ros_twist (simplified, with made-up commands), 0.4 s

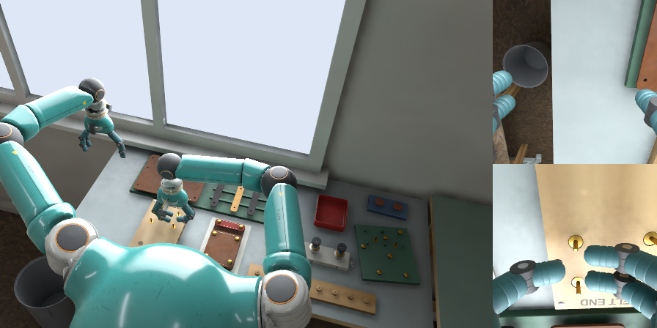R 413 133 43, -1 0 -100, 0 100 0, 14, tips 0 -16 129, 12 15 130, -12 15 130. L 553 416 132, 0 1 -100, -1 -100 -1, 107, tips 0 63 146, 12 -62 146, -12 -62 146. Base. Camera -372 -207 1158, 69 12 -71, 23 -97 7

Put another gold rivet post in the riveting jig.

right_twist: {linear: {x: -0.005, y: 0.002, z: 0.000}, angular: {x: 0.00, y: 0.00, z: 0.00}}
right_gripper: {position: 0.014}
right_thumb: {thumb_x: 0.000, thumb_y: 0.000, thumb_z: 0.000}
right_index: {index_x: 0.000, index_y: 0.000, index_z: 0.000}
right_middle: {middle_x: 0.000, middle_y: 0.000, middle_z: 0.000}
left_twist: {linear: {x: 0.000, y: 0.000, z: 0.000}, angular: {x: 0.00, y: 0.00, z: 0.00}}
left_gripper: {position: 0.108}
left_thumb: {thumb_x: 0.000, thumb_y: 0.000, thumb_z: 0.000}
left_index: {index_x: 0.000, index_y: 0.000, index_z: 0.000}
left_middle: {middle_x: 0.000, middle_y: 0.000, middle_z: 0.000}
cmd_vel: {linear: {x: 0.000, y: 0.000}, angular: {z: 0.000}}
